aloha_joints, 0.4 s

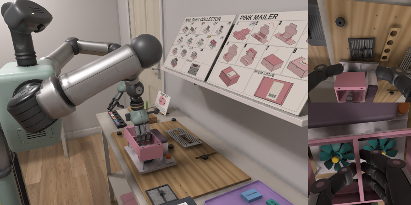R joints 114 9 -113 111 -67 13 -79, 447 -11 112, 5 -4 -100, -2 -100 4, 0, tips 0 -10 144, 23 7 146, 0 7 146, -23 8 147. L joints 124 59 -118 117 -71 23 -31, 471 255 174, 0 -25 -97, 100 -1 0, 47, tips 0 33 129, 23 -102 129, 0 -31 131, -23 -100 131. Torso joints 662. Base. Camera 145 -936 614, 35 88 -32, 92 -39 -4
[2.160, 1.025, -2.066, 2.041, -1.235, 0.402, -0.549, 0.37, 0.000, 0.033, 0.129, 0.023, -0.102, 0.129, 0.000, -0.031, 0.131, -0.023, -0.100, 0.131, 1.997, 0.165, -1.970, 1.936, -1.168, 0.233, -1.380, 0.00, 0.000, -0.010, 0.144, 0.023, 0.007, 0.146, 0.000, 0.007, 0.146, -0.023, 0.008, 0.147, 0.662, 0.000, 0.000, 0.000]

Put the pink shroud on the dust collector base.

[2.159, 1.023, -2.067, 2.039, -1.235, 0.403, -0.550, 0.37, 0.000, 0.033, 0.129, 0.023, -0.102, 0.129, 0.000, -0.032, 0.131, -0.023, -0.103, 0.128, 1.974, 0.160, -1.982, 1.925, -1.157, 0.217, -1.388, 0.00, 0.000, 0.018, 0.127, 0.023, -0.010, 0.138, 0.000, -0.010, 0.138, -0.023, -0.010, 0.138, 0.662, 0.000, 0.000, 0.000]
